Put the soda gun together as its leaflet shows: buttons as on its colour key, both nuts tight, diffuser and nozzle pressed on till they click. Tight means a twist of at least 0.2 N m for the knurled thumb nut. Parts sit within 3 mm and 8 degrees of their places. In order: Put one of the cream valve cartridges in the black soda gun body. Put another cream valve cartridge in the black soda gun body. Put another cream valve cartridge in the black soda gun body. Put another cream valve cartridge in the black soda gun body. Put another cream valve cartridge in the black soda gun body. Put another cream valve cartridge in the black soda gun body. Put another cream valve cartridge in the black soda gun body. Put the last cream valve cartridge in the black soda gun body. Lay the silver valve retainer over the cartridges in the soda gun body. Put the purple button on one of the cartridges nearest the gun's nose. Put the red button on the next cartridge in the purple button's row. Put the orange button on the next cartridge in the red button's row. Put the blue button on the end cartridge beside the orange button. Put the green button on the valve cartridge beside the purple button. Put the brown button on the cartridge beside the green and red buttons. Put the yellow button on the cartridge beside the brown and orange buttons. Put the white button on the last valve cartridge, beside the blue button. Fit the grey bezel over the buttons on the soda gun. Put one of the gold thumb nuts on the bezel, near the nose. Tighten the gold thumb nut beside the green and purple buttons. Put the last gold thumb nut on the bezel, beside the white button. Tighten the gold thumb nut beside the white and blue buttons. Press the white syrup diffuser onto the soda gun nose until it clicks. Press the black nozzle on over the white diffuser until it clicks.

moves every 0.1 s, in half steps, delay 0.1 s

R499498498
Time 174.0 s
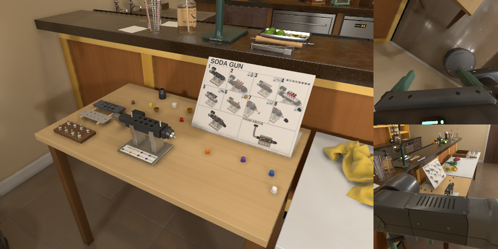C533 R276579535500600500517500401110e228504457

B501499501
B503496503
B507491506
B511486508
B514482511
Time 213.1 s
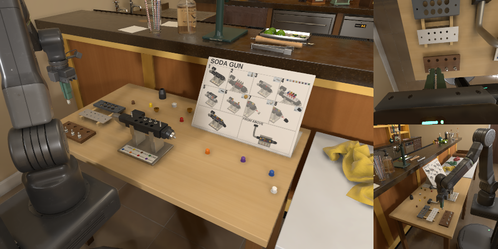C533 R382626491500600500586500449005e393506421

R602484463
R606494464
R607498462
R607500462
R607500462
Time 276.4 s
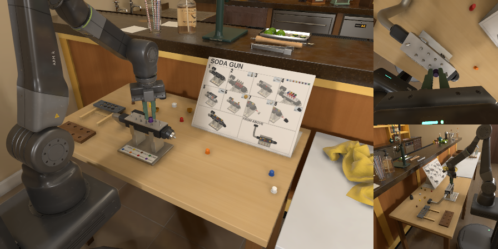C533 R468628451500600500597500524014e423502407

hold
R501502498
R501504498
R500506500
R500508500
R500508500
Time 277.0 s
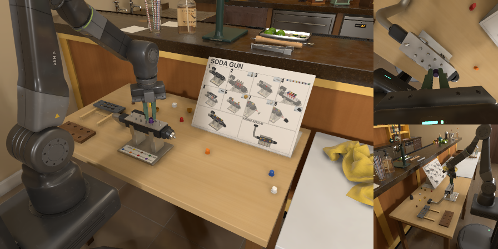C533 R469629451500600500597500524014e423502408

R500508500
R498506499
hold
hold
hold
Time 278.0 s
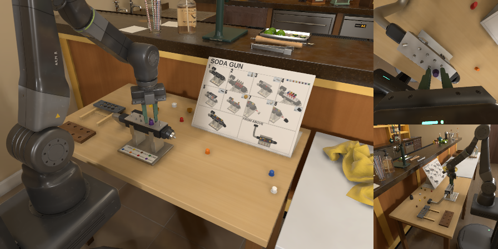C533 R469631451500600500597500524023e424503409

R500474500
R505468512500496500500
R515474534500492500500
R525492557500492500500
R534512576500492500500
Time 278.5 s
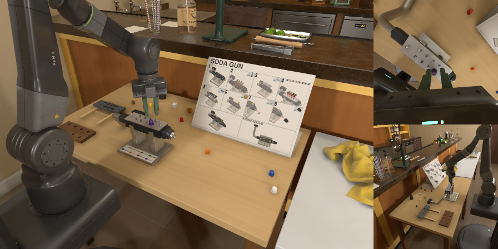C533 R470625454500600500596500527023e423502408

R538524586500490500500
R539528588500490500500
R539526588500492500500
R539526588502492499500
R539528588502490499500
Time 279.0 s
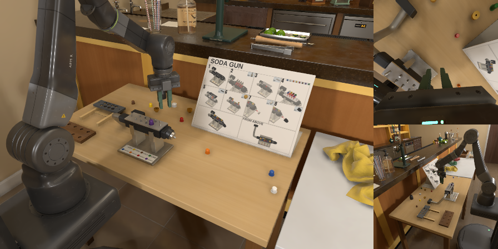C533 R481631477499600499594501535023e434511427

R539530588502490501500
R535542581500490500500
R531560567501490498500
R521570550502490499500
R513570529502490499500
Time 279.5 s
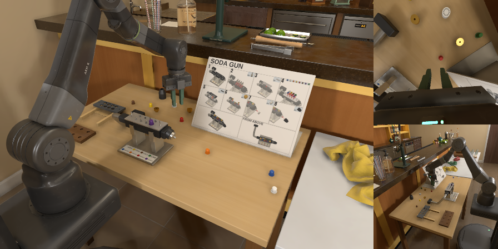C533 R491643500500600499590501544023e443526447

R505558512
R501542502502496501500
R500524500
hold
R499500498
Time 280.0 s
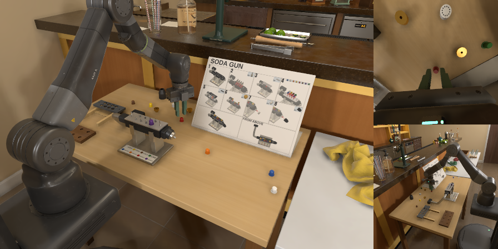C533 R493657504499600500587501549023e447535455

hold
hold
hold
R501506498
R499512498
R499514498
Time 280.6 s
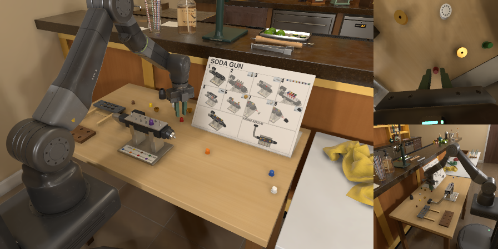C533 R493658504500600500587500549023e448535455

R498512499
R500510500
R500508500
hold
hold
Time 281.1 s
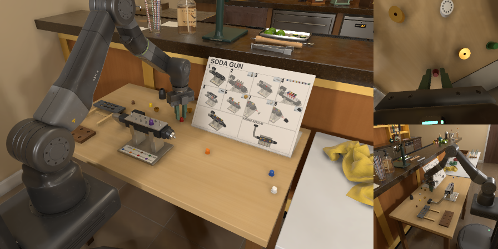C533 R493661504500600500587500549023e448537456

R499498498
hold
hold
hold
R499498498500500500478
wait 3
R500498500
hold
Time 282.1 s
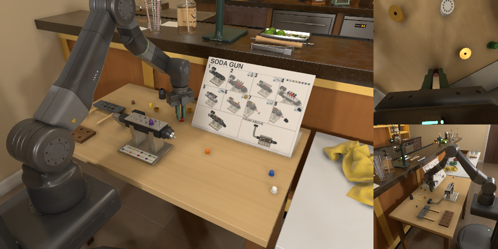C533 R493661504499600500587500549014e448537456

R499488498
R499468498501502498500
R497440495501504498500
R494416492500506500500
R489402480499508502500
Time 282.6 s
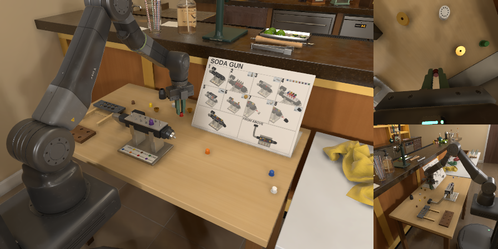C533 R493652504500600500588500547013e447533453

R482400470499510502500
R474406453500512500500
R464418438498512499500
R456438423498512499500
R448460414500512500500
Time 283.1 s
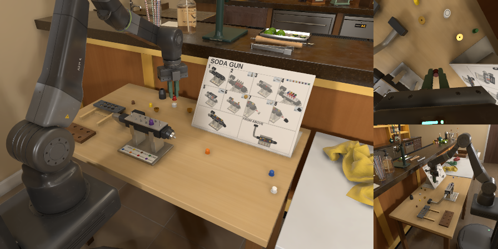C533 R486627492500600500593500538013e437517436

R445478407499510502500
R445492403499508502500
R445498403498508499500
R444500405498508499500
R451502417500508500500
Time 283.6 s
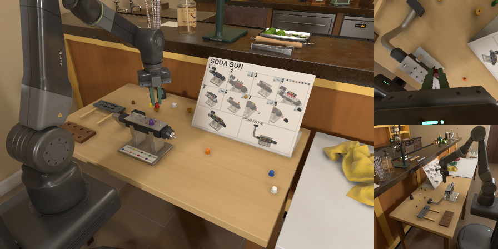C533 R471624466500600500596499529013e426505416

R460508435499506502500
R475516457499504502500
R489522480
R497518495498502499500
R500508500
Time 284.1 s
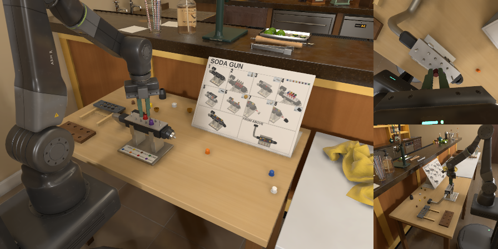C533 R463627454500600500597500525013e420501406

R500502500500500500500
hold
hold
R500502500
R500504500
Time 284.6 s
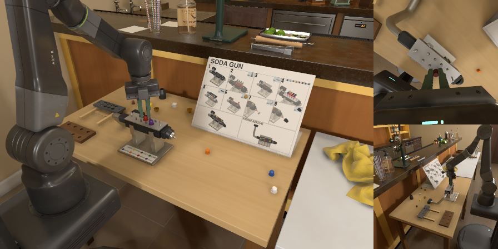C533 R463628454500600500597500525013e421502407

R501506498
R499508498
R498508499
R500508500
R500506500
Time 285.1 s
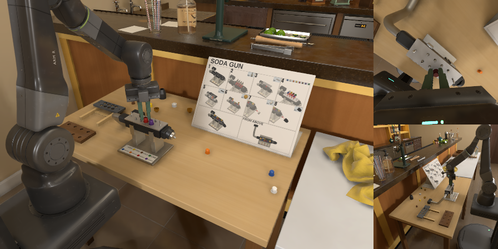C533 R463630454500600500597500525013e422502409

hold
hold
R499500498500500500510
R499500498500500500509
hold
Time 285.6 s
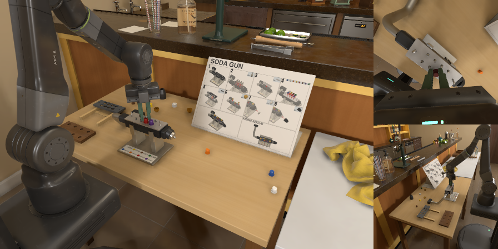C533 R463631454500600500597500525013e422502409

hold
R500496500
R502484499
R509472498
R533474495
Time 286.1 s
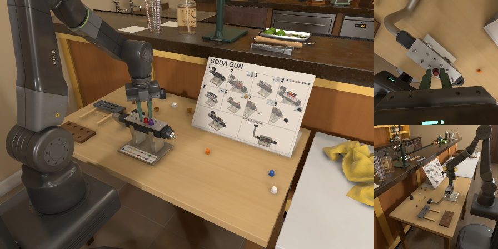C533 R464629454500600500597500525022e422502408

R560486492
R584496491
R597498488
R601500487
R599502487
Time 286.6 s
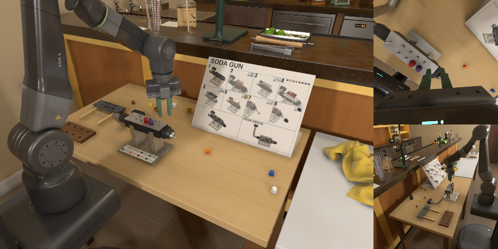C533 R484626451499600500597501525022e429504410

R599510489
R597520488
R589538488
R578558489
R559576492
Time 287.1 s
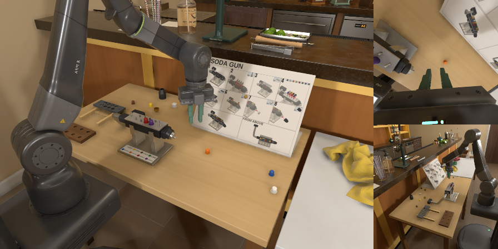C533 R510633448499600500597501525022e447511417

R541584495
R523580498
R509570498
R501552498
R498534499
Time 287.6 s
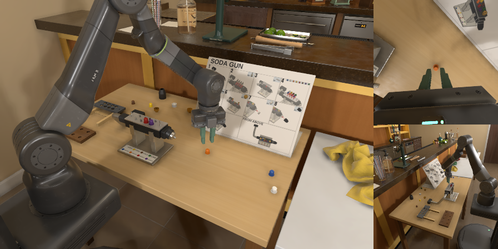C533 R519654447499600500597501525022e463523425

R498516499
hold
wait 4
R496498499
hold
hold
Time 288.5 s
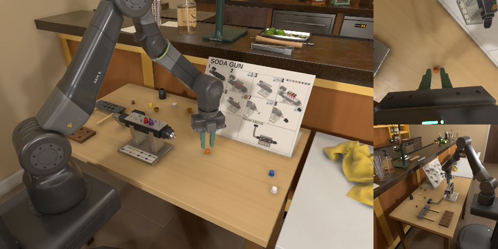C533 R519657447500600500597500525022e466525427

hold
R498504499
R498512499
R498516499
R498514499
R498510499
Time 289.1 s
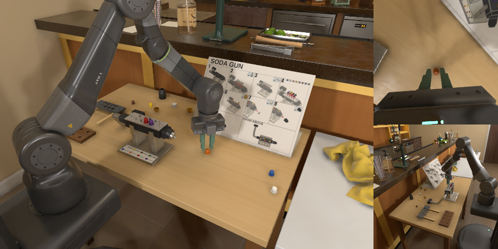C533 R519660447500600500597500525022e467527428

R498506499
hold
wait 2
R498498499500500500478
hold
hold
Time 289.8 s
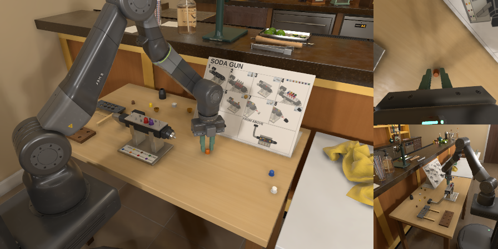C533 R519661447500600500597500525022e468528429

hold
R498488499
R498468499
R494444498
R490422499
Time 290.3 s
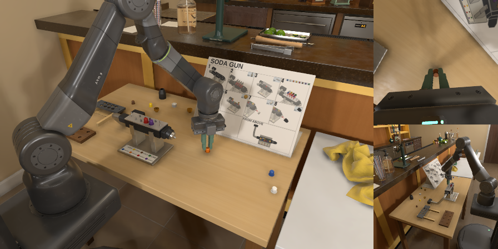C533 R519658447500600500597500525013e466526427

R483408501
R474400505
R459404507
R444412507
R428426511
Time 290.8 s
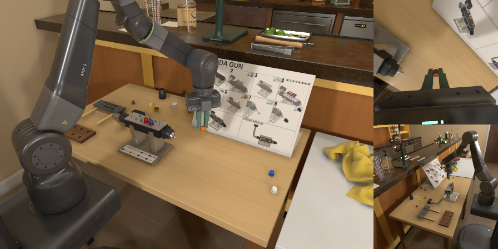C533 R513634448500600500597500525013e451513418

R413444513
R402464514
R396480514
R394492515
R394498515
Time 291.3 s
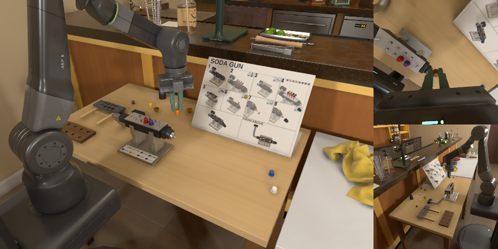C533 R489621452500600500597500525013e431504409

R396500516
R400502515
R416512511
R441526508
R467534505
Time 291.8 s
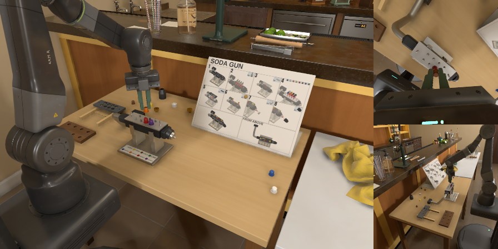C533 R462621456500600500597500525013e418501403

R487532502
R498520499
R500508500
hold
hold
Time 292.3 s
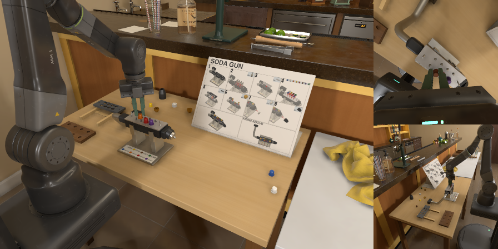C533 R458628457500600500597500525013e419501407

hold
hold
hold
R502500499
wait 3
R500502500
R500504500
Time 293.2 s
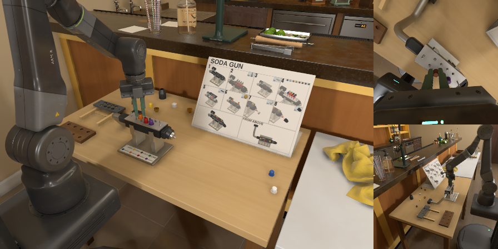C533 R458628457500600500597500525013e419502408

R501506498
R499508498
R498510499
R500508500
R501504498
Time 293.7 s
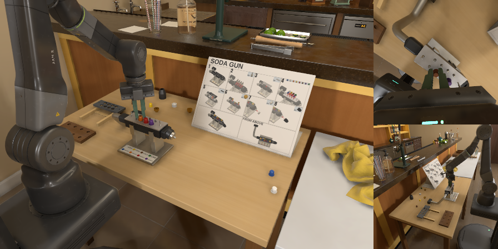C533 R458630457500600500597500525013e420502409

hold
hold
hold
R500500500500500500510
R500500500500500500509
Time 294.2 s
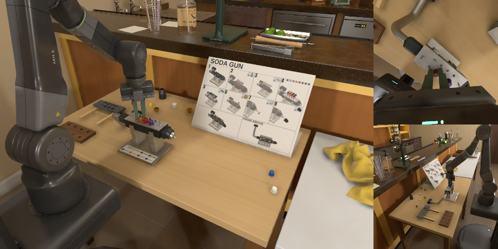C533 R458631457500600500597500525013e420502410

hold
hold
hold
hold
R501492498
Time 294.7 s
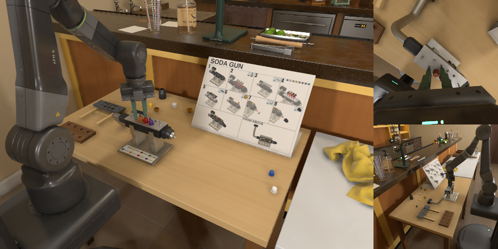C533 R458631457500600500597500525022e420502410

R503476497
R521472491
R549480481
R576490474
R592496468
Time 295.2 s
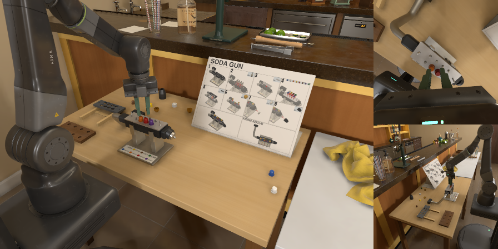C533 R464626455500600500597500525022e421501407

R598500463
R600500464
R600500464
R600500464
R602500465
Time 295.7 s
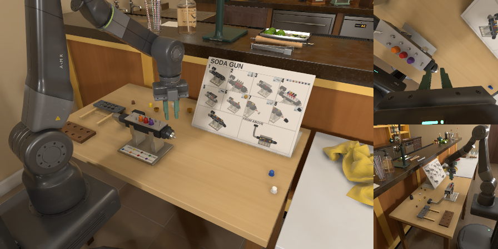C533 R490626445499600500597501525022e433504409

R602498465
R600498464
R598500463
R600500464
R600498464
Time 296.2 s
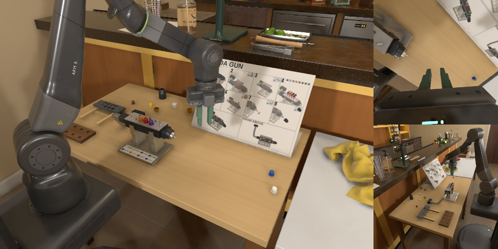C533 R518626436499600500597501525022e450510410

R598498463
R598500463
R597504465
R595512465
R591526466
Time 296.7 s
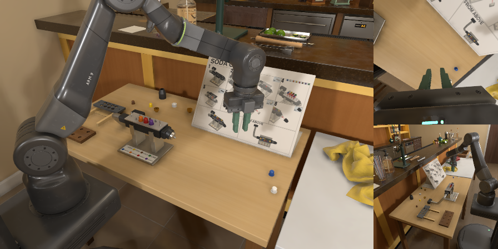C533 R546626426499600500597501525022e468520410

R586542468
R572562475
R554580480
R535586487
R519580493
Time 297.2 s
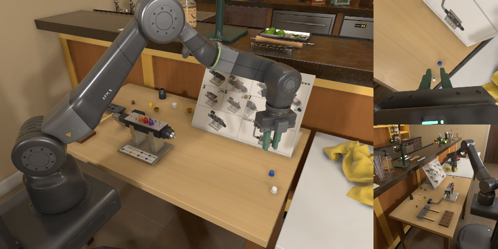C533 R568641418499600500597501525022e488537409

R507566496
R501546498
R498524499
R496508501
R498500499
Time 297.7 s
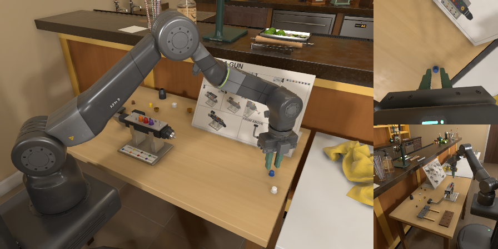C533 R571657417499600500597501525022e494546410

R498498499
hold
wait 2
R496496501
hold
R496496499
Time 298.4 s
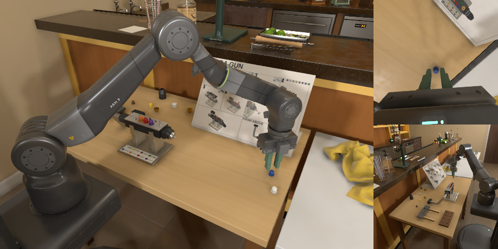C533 R571657417500600500597500525022e494546410

hold
hold
R498506499
R498512499
R498514499
R498512499
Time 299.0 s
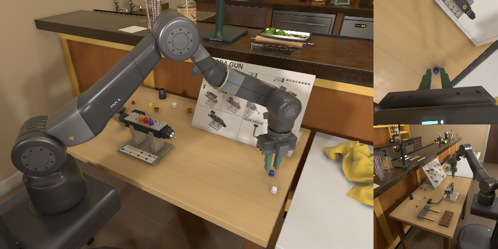C533 R571659417500600500597500525022e495547411

R498510499
R498506499
R498502499
hold
hold
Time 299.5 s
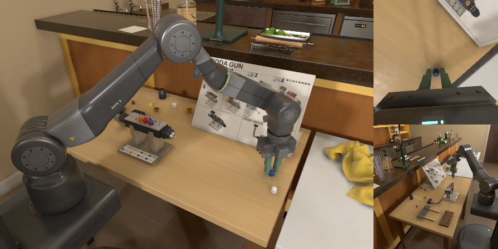C533 R571661417500600500597500525022e496548411

R498498499500500500478
hold
hold
hold
R496494499
R496478499
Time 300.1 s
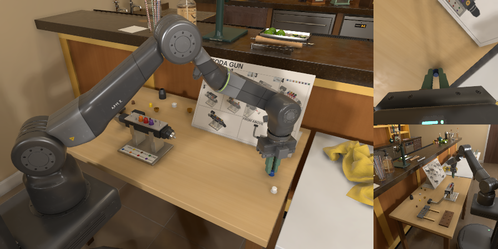C533 R571661417499600500597501525014e496548411

R496456501
R491430502
R484410504
R473400509
R461402514
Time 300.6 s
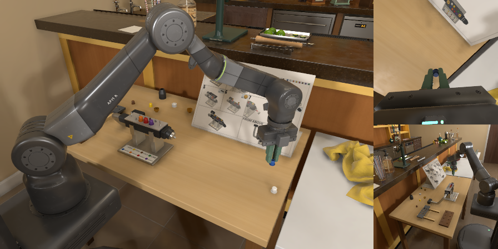C533 R569647417500600500597500525014e490540410

R445410519
R429422523
R415438530
R408454532
R403470535
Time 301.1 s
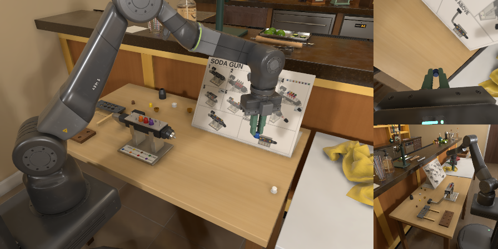C533 R553625423500600500597500525014e472523409

R398482535
R396490535
R396496535
R396498535
R396498537
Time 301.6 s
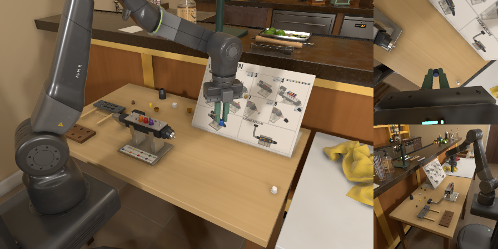C533 R526621433500600500597500525014e452511409

R396498537
R396498535
R396498535
R398498535
R398498535
